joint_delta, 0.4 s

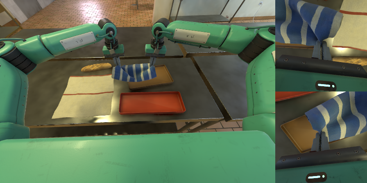R joints 97 32 -97 94 -82 82 -118, 617 -111 177, -1 9 -100, 1 100 9, 3. L joints 91 31 -88 92 -87 89 -118, 621 105 178, -1 -7 -100, 0 100 -7, 5. Torso joints 705. Base. Camera 128 -5 584, 57 -2 -82, -3 -100 0

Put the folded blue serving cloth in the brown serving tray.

R500498499499500501501497 L500501500500500500498495 B500481499
